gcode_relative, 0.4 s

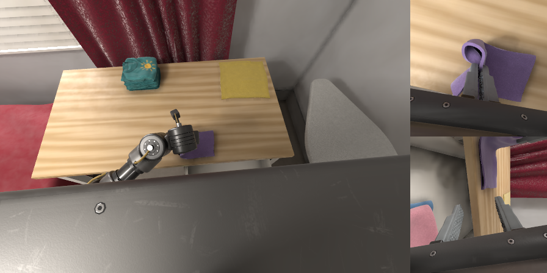R 213 -83 906, 88 22 -41, 39 13 91, 53. L 403 57 956, 42 8 -90, 2 -100 -8, 5. Base. Camera 109 -5 1616, 40 -4 -91, -9 -100 0

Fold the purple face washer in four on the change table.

T2 G91 G1 X-0.1 Y-34.0 Z-6.5 A5.1 B-0.1 C1.2 S4.1
